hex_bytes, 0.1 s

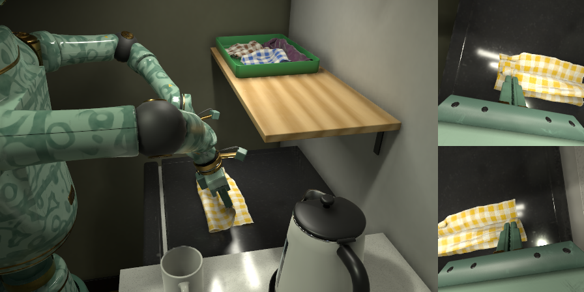R 14 602 783, 34 94 7, 20 0 -98, 2. L -44 604 986, 35 93 7, 21 0 -98, 2. Base. Camera 679, -1 48 87, 100 1 0

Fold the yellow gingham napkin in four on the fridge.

7B47FB7868018147FFFFF7B47FF79C7FA813800FD9800800800
